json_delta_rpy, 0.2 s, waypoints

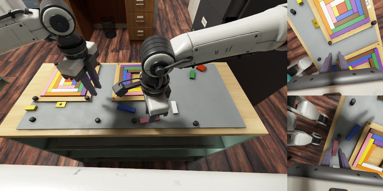R 341 -17 53, 0 0 -100, 97 24 0, 26. L 435 200 81, 0 0 -100, 97 -24 0, 26. Base. Head 2 55. Camera 142 2 462, 58 2 -82, 3 -100 0

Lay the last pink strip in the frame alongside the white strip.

{"right": {"position": {"x": 0.0, "y": 0.0, "z": -2.0}}, "left": {"position": {"x": -0.1, "y": 0.1, "z": 0.0}, "rotation": {"roll": 0.1, "pitch": 0.1, "yaw": 0.1}}}
